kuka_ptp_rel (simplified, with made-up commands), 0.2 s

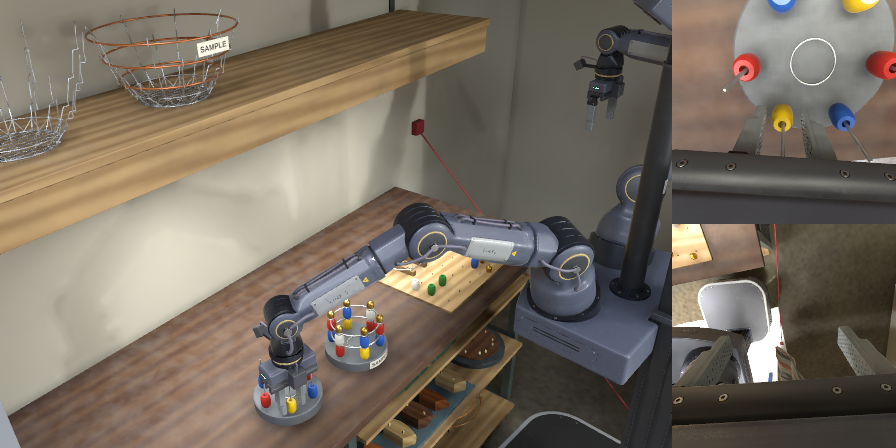R joints -17 -19 -22 103 -27 93 -6, 278 -375 378, 0 0 -100, 0 -100 0, 110. L joints 59 53 -7 44 -3 65 -69, 344 740 50, 0 0 -100, -12 -99 0, 35. Torso joints 565. Base. Camera -429 1287 993, 65 -59 -48, -69 -73 -4

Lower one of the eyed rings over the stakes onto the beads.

L: PTP_REL {A1 -0.30, A2 -1.65, A3 -0.06, A4 0.31, A5 -0.08, A6 1.35, A7 0.04}
